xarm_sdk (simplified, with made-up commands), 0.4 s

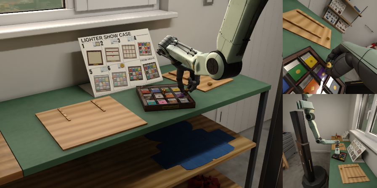R 230 -455 50, 0 0 -100, -86 -51 0, 20, tips 20 36 148, 31 75 150, 8 75 150, -13 49 79. Base. Camera 339 965 629, 7 -91 -40, -100 -8 1
arm.set_servo_cartesian([230.5, -454.5, 49.7, 179.9, -0.2, -59.3])
arm.set_gripper_position(145)
arm.move_thumb(19.6, 36.0, 148.4)
arm.move_index(30.7, 75.1, 150.2)
arm.move_middle(7.9, 74.5, 150.0)
arm.move_ring(-13.4, 48.6, 79.3)
base.move(0.0, 0.0, 0.0)

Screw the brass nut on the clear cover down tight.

arm.set_servo_cartesian([230.9, -454.7, 50.3, 179.9, -0.2, -68.5])
arm.set_gripper_position(6)
arm.move_thumb(21.4, 55.2, 142.4)
arm.move_index(29.3, 64.2, 147.0)
arm.move_middle(7.4, 64.6, 145.8)
arm.move_ring(-13.4, 48.7, 76.4)
base.move(0.1, 0.1, 0.0)
